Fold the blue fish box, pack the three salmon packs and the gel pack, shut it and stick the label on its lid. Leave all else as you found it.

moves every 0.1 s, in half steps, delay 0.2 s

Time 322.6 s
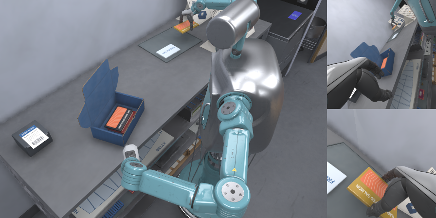C547 R540730651502600504435499576086t515499625i521599626m504599625e611666593 L475720388492597524525525407045t515484625i521423625m505423625e549675332

R477502395497494500500
R459500401497494500500
R446500406499494498500
R438502412500494500500
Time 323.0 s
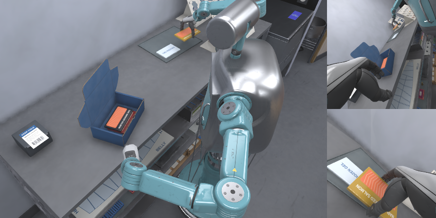C547 R539730629503600504432499573086t515499625i521599626m504599625e621663586 L475720387492597524525525407045t515484625i521423625m505423625e549675332

R429500420498494501500
R421500426497494500500e434526539
R415502431499494498500
R414500434500494500500
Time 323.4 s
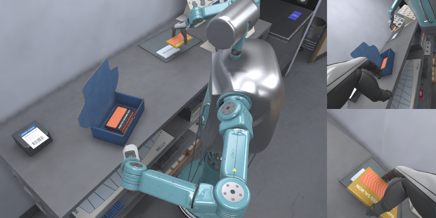C547 R525730611503600503429500570086t515499625i521599626m504599625e614665591 L475720387492597524525525407045t515484625i521423625m505423625e549675332

R419500430498494501500
R423500425498492501500
R426500420500492500500
R431500416500490500500
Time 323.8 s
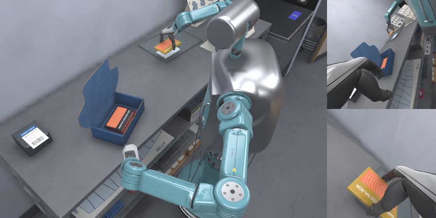C547 R507730595503600503426500567086t515499625i521599626m504599625e596670599 L475720387492597524525525407045t515484625i521423625m505423625e549675332

R436500413500490500500
R442500411501490502500
R449500406500488500500
R456500403500488500500e403518479
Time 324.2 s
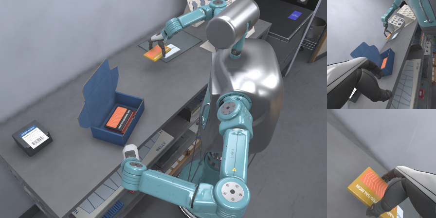C547 R494730580503600503422500562086t515499625i521599626m504599625e575676601 L475720388492597524525525407045t515484625i521423625m505423625e549675332

R463498398498486501500e409514475
R469498396498486501500e413514469
R477500395500486500500e412516461
R483500396500486500500e414514454
